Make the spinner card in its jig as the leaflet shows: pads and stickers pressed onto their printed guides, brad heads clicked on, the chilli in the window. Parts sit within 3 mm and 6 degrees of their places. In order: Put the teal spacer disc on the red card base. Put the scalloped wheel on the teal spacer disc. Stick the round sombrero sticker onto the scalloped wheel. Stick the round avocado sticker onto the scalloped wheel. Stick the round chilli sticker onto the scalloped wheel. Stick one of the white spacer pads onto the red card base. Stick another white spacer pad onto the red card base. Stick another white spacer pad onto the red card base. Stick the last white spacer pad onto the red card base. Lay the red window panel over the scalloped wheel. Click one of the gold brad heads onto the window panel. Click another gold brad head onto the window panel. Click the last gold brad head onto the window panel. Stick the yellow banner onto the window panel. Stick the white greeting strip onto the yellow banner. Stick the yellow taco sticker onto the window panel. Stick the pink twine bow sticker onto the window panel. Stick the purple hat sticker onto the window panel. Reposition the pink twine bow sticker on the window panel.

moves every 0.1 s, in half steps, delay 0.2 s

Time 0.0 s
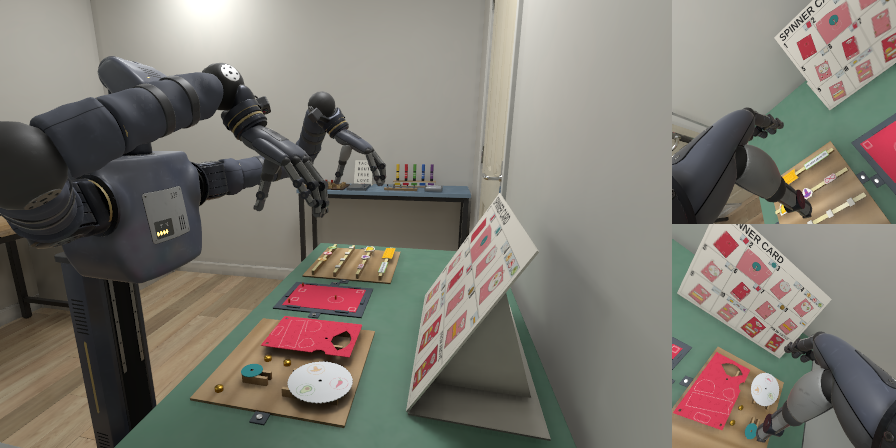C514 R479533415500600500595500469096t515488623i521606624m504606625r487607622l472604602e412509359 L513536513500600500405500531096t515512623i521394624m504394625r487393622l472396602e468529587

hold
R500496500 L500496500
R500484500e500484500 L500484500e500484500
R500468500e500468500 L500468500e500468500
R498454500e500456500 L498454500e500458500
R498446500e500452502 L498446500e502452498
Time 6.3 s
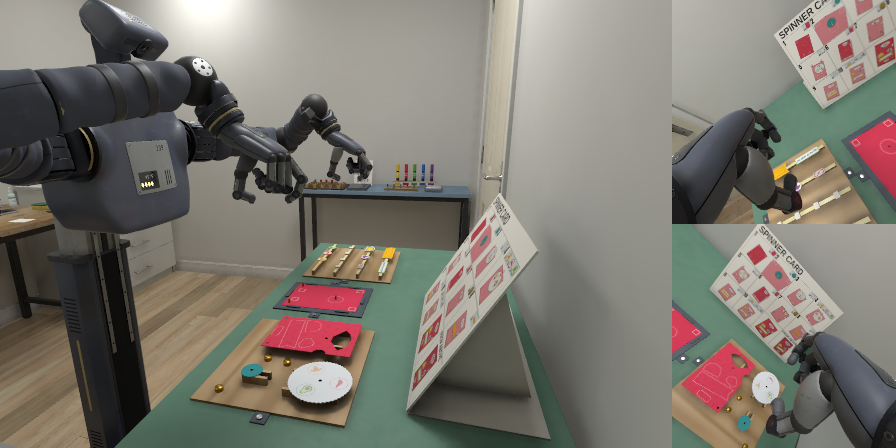C514 R471534412500600500600500495031t516516608i515579609m506544575r490540566l479539560e396500351 L507540513498600493404499528028t516484608i516426608m507456575r490460566l479461559e454513596

R488622477502468500500t501508496i501494497m500500498r500501498l500501498e455546486 L499622494492496501500r500500501e490530503
R488622477500468500500t500498499i499503500m500500502r500500501l500500501 L499610494494498501500t500499500i500500501m500500501r500500501e496530498
R490622477500468500500i500503500 L500592496494498501500t500499500i500501500
R490598481500474500500 L500562498t501493498i501508497m500500498r500500498l501499499
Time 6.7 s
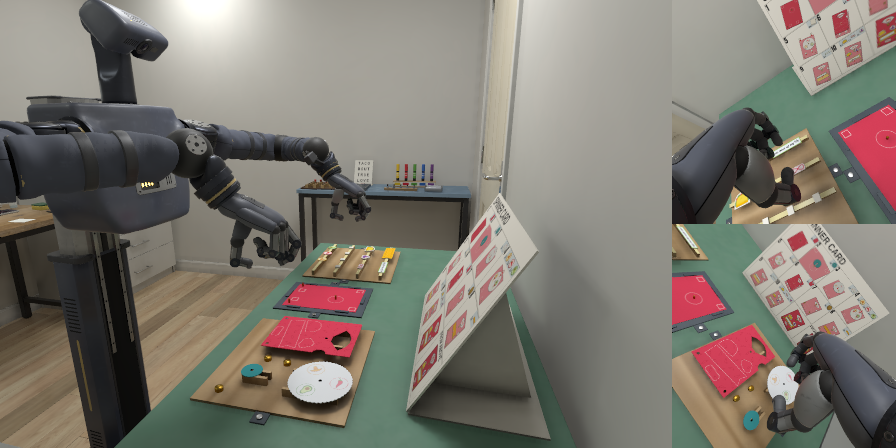C514 R468561408500600500598500519025t516519607i516574608m507544573r490541565l479539559e386511347 L507568512496599487403500526019t517477606i517431607m506456574r490460566l478461559e451519598

R493556489500484498500 L500530500t500499500i499500500m500501500r499500500l501499500
R495524492500490498500 L500510500498500500500i499498501r500500501
R497514494500492500500 Lm500500501r500500501l500500501
R497512494500492500500 L500502500
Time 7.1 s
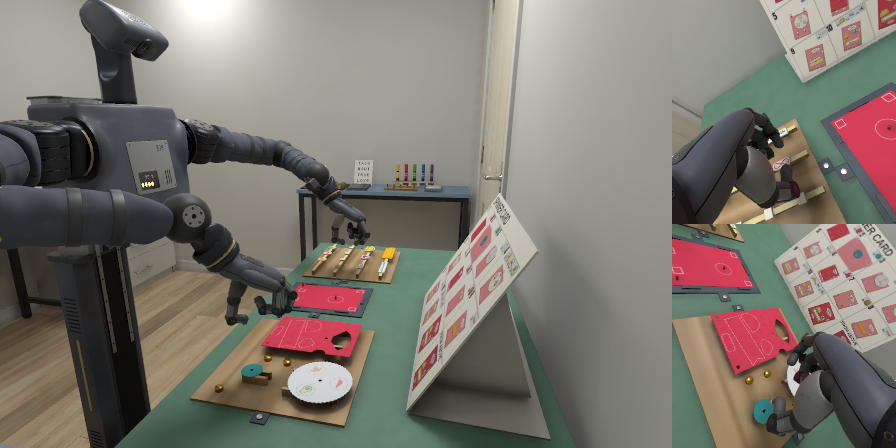C514 R466581404500600500593500537028t516517607i516577608m506544575r490540566l479539560e381518346 L507582511496599484403500525013t517473605i518435606m506456573r490460565l479461559e451524598

R497514494500492500500 L502504500
R497514492500492500500 L500504500
R497514494502492500500 L500504500
R496514496500492500500
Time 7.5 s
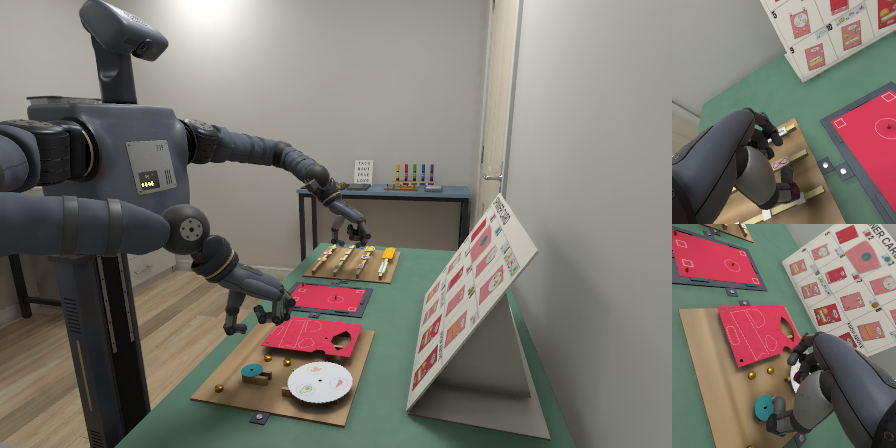C514 R466584403500600500591500542029t516517607i516577608m506544575r490540566l479539560e380518346 L507582511496599483403500525017t517475606i517431608m506457574r490460566l479461560e450524598

R496516496500492500500 L500504500
R499516508502488500500e516476501 L500504500
R499516514502488500500e538436503 L498504500
R500514496500492500500e543410508 L500504500e500500500
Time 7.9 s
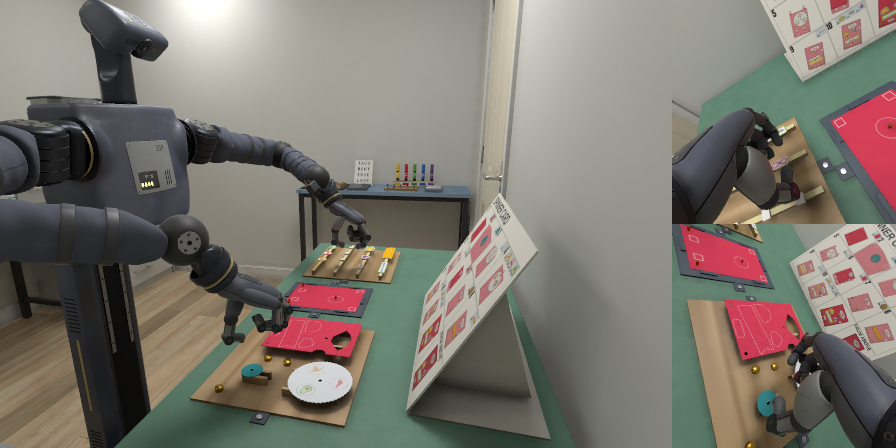C514 R465587401500600500588500548029t516517607i516577608m506544575r490540566l479539560e380519346 L507583511496599483403500525017t517475606i517431608m506457574r490460566l479461560e450524598

R497512486500494500500e546400516 L500504500
R492508483498494500500e555390529
R495502484e538420525
Re517466513
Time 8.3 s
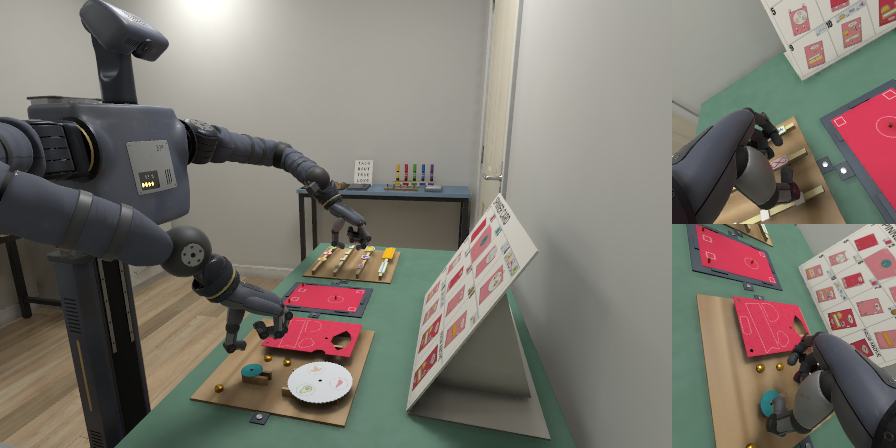C514 R465591402501600501584499554029t516517607i516577608m506544575r490540566l479539560e388503348 L507584511496599483403500525017t517475606i517431608m506457574r490460566l479461560e451525598

R498502496
R498502498
hold
hold
